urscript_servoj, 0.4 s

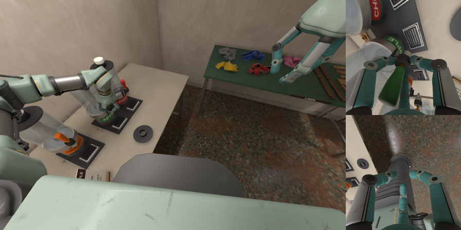R joints 126 50 -87 109 -112 142 -25, 383 -251 1352, 0 0 -100, -82 -58 0, 32, tips 0 -24 147, 21 12 146, -21 12 146. L joints 87 58 -104 100 -142 102 -85, 492 424 1002, 6 32 -95, -16 -93 -32, 30, tips 0 25 146, 19 -17 146, -19 -5 145. Torso joints 501. Base. Camera 99 8 1526, 58 6 -81, 10 -100 0
servoj([2.1961, 0.8647, -1.5113, 1.8965, -1.9604, 2.4807, -0.4376]) # right
rq_move(198) # right
set_thumb([0.000, -0.024, 0.147]) # right
set_index([0.021, 0.012, 0.146]) # right
set_middle([-0.021, 0.012, 0.146]) # right
servoj([1.5202, 1.0077, -1.8182, 1.7482, -2.4796, 1.7739, -1.4785]) # left
rq_move(200) # left
set_thumb([0.000, 0.025, 0.146]) # left
set_index([0.019, -0.017, 0.146]) # left
set_middle([-0.019, -0.005, 0.145]) # left
set_torso([0.501])
set_base([0.000, 0.000, 0.0000])

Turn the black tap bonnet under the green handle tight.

servoj([2.1957, 0.8652, -1.5128, 1.8949, -1.9615, 2.4801, -0.4399]) # right
set_index([0.021, 0.012, 0.147]) # right
set_middle([-0.020, 0.013, 0.146]) # right
servoj([1.5473, 1.1562, -1.8700, 1.9012, -2.4586, 1.4539, -2.0461]) # left
rq_move(234) # left
set_thumb([0.000, 0.012, 0.141]) # left
set_index([0.004, 0.004, 0.135]) # left
set_middle([0.002, -0.005, 0.137]) # left
set_base([0.000, 0.000, -0.0003])
